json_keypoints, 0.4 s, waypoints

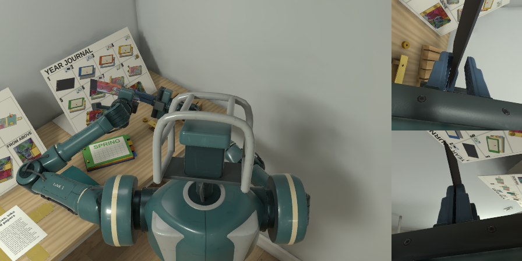R 589 228 178, 24 94 23, -37 30 -88, 2. L 549 250 203, 93 -3 -37, 35 -28 89, 26. Base. Camera -556 30 1071, 73 -1 -68, -1 -100 0
{"right": {"points": [559.7, 115.2, 151.0, 592.8, 225.1, 187.5, 585.0, 231.6, 168.5]}, "left": {"points": [437.6, 253.3, 247.8, 557.0, 243.5, 223.8, 541.1, 256.5, 182.8]}, "base": [0.0, 0.0, 0.000]}

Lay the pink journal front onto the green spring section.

{"right": {"points": [559.5, 114.9, 151.4, 592.4, 225.0, 187.3, 585.1, 231.1, 169.7]}, "left": {"points": [393.6, 252.7, 287.2, 511.1, 237.9, 257.2, 493.9, 252.7, 217.4]}, "base": [-0.2, -0.1, 0.000]}
